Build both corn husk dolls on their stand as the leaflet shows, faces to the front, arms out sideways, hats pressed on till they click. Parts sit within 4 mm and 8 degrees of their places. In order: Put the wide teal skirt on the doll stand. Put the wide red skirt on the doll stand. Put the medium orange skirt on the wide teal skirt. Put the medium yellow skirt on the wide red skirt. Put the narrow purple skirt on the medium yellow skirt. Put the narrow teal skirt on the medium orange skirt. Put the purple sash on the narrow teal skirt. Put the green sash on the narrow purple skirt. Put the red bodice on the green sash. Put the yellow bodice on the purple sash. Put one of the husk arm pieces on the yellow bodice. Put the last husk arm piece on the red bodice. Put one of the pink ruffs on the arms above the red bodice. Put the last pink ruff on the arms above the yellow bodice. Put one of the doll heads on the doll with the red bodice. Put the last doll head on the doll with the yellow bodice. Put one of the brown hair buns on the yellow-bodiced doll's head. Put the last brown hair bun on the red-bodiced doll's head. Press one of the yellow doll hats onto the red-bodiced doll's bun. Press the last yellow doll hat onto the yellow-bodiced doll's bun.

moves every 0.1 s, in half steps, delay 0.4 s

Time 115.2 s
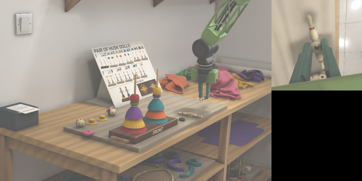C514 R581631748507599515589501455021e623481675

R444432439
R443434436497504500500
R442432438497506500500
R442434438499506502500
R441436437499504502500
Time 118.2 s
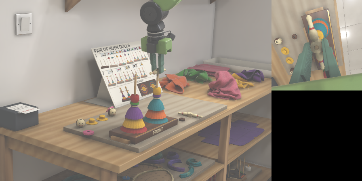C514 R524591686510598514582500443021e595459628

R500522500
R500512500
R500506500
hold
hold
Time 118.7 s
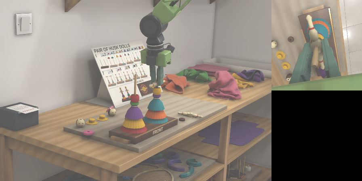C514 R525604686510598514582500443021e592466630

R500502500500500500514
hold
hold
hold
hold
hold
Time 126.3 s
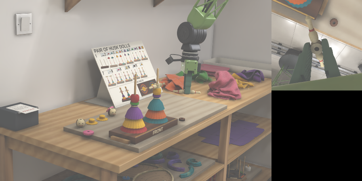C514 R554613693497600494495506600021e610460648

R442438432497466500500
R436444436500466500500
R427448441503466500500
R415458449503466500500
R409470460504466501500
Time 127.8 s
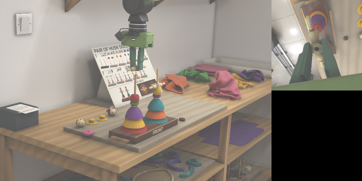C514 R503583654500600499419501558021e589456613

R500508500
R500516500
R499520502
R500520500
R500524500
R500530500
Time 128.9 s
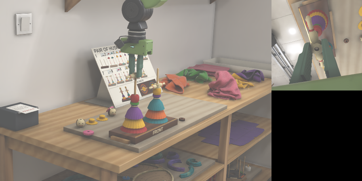C514 R503590654500600500418500557021e587460614

R500532500502498501500
R500520500
R500512500
hold
R500502500
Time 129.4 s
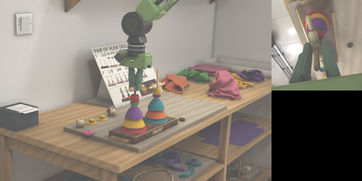C514 R503602654500600500418500557021e584467615

R500500500
hold
R500500500500500500514
R500500500
hold
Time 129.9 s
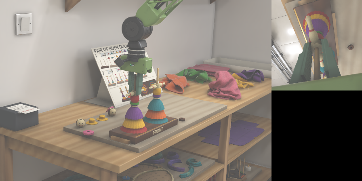C514 R503606654500600500418500557021e583468616

hold
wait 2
R498482499497504500500
R493464492496508502500
R479456481495512503500
R463460470495516503500
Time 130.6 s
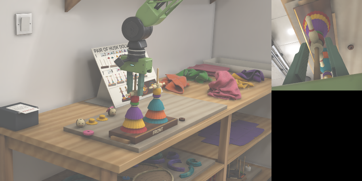C514 R503606654500600500418500557035e583468616

R446470472493516505500
R435480481493516505500
R424500495492516507500
R420520507494516508515
R421540516494518508500
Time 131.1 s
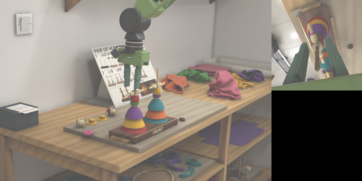C514 R498598651498600497423500564035e583465613

R427558518494520508500
R434580518497520507500
R441592516498522506500
R447600514498522506500
R455602515499520504500
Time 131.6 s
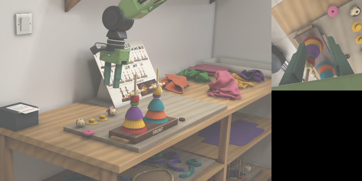C514 R481598649492599492432500574043e576479614

R466594514500518503500
R475582508500516503500
R488562506500512503500
R495540503500508500500
R499520502500504500500
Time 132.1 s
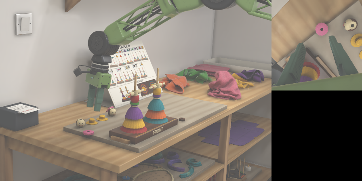C514 R463622654486599491449500586050e567509617

hold
hold
hold
R500518500
R500530500
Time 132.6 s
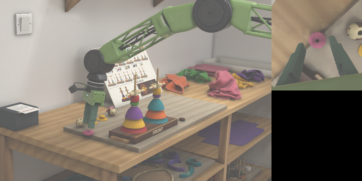C514 R460637655485599492458500591050e564523618

R500534500
R500524500
R500514500
R500510500
hold
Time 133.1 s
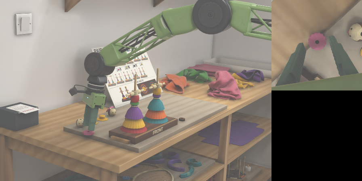C514 R460640655484598492458500591050e564526618

hold
R500500500500500500482
hold
hold
hold
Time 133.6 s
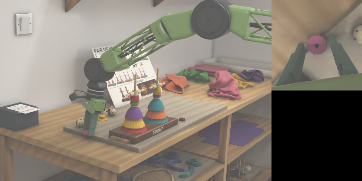C514 R460644655484598493458500591050e564529618

hold
hold
hold
hold
R502482501
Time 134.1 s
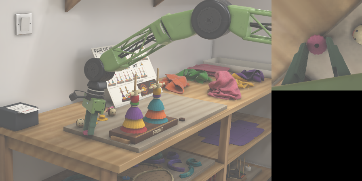C514 R460644655484598493458500591037e564529618

R503460503
R509434505500502497500
R515420510497504495500
R527408514497504495500
R537400517497504495500
R544398515497506497500
R548402511497510497500
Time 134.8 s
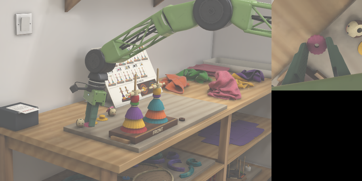C514 R461634656485599492459501591037e565522618

R552402503498512499500
R555404496500514500500
R559408491500516500500
R561412485500516500500
R565422483502516501500
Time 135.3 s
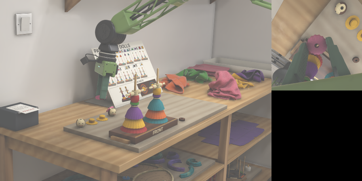C514 R471611659487599491464504593037e572497620

R571436483504518501500
R571458485503516500500
R566480489503514500500
R549500493502512501500
R531510497502510501500
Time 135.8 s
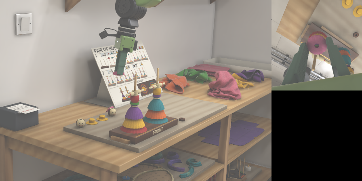C514 R488585656484598494480502598037e585465617

R513510500
R504506501
hold
hold
hold
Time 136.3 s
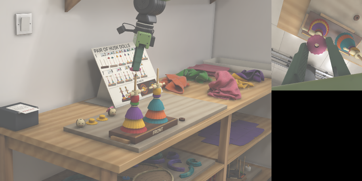C514 R502582654482598498491500600037e594449614

hold
R500506500
R500514500
R499518502
R500516500
R500518500
R500522500
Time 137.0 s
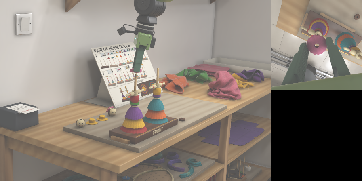C514 R502583654482598498491500600037e594450614

R500532500
R500538500
R500540500
R500538500
R500530500500502500500
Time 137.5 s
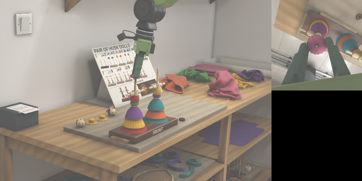C514 R502589654482598498491500600037e593453615

R500524500
R500518500
R500512500
R500506500
hold
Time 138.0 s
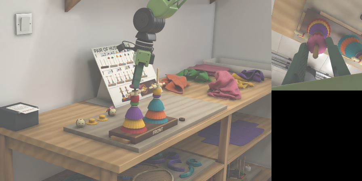C514 R502598654482598498492500600037e589458616

hold
R500500500500500500513
hold
hold
hold
hold
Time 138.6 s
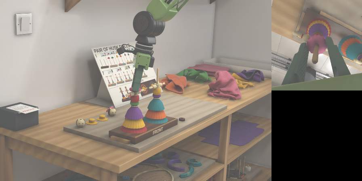C514 R502601654483598498492500600037e588460617

hold
R500488500500502500500
R495476503500506500500
R477474510500514503500
R456484519499520504500
R441496535498520506500
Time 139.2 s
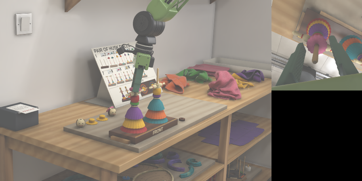C514 R502601654483598498492500600050e588460617

R437504552498520506500
R444518573499520507500
R454530589498518509500
R466536599498518509500
R474540602500518510500
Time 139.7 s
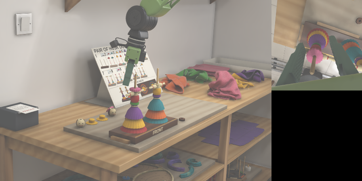C514 R492596660479598500507501600050e587462617

R478544603501518511500
R480544605500516513500
R481546606500518513500
R481546606501518514500
R481546606504518514500
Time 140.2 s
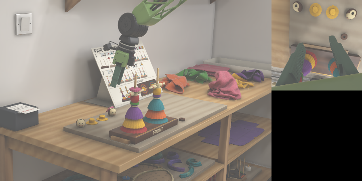C514 R482605684473596503523504597050e583482630

R481546606504520514500
R481548606505520517500
R483548604506518518500
R487548592507518516500
R488548572506516515500
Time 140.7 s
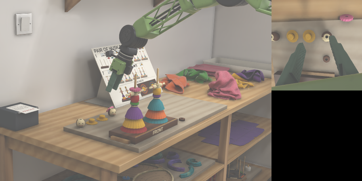C514 R476616713464593509539506592050e584505645

R491540546506512512500
R496532525505508509500
R498516509
R499508502503502503500
hold
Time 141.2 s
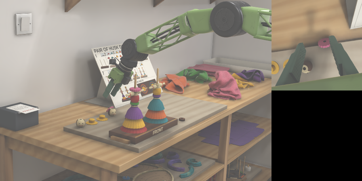C514 R473629736454587519552509585050e586531656

R498498499500500500500
R500500500
hold
R500502500
R502518501504500501500
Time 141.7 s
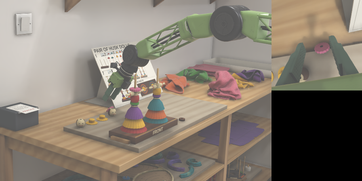C514 R472632738452585522554509584050e586535657

R502538501506498502500
R500548500
R499546502502500501500
R500534500
R501524498
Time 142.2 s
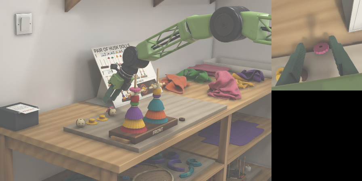C514 R472634738452584523554508584050e586536657

R500512500
R499506502
hold
R500502500
R501500498500500500482
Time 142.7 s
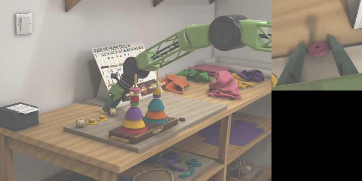C514 R472644738451584524553507584050e586543657

hold
R500500500
hold
hold
R500500500500500500493
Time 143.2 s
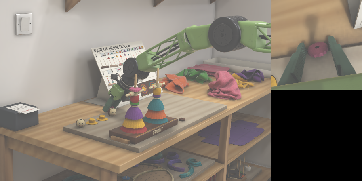C514 R472645738451584524553507584046e586544657

R500500500500500500504
hold
hold
hold
hold
